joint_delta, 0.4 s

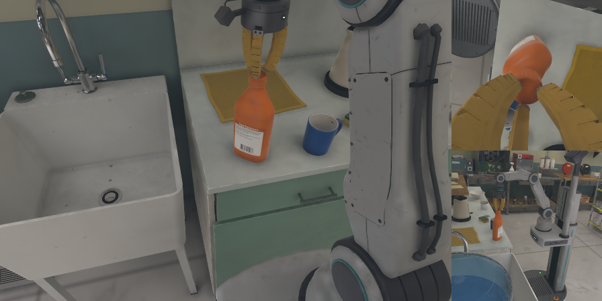R joints -5 23 75 82 66, 490 36 1143, 0 0 -100, 88 48 0, 22. Torso joints 495. Camera -28 231 1452, 68 -16 -71, -22 -97 1

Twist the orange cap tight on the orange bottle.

R500500500500500487
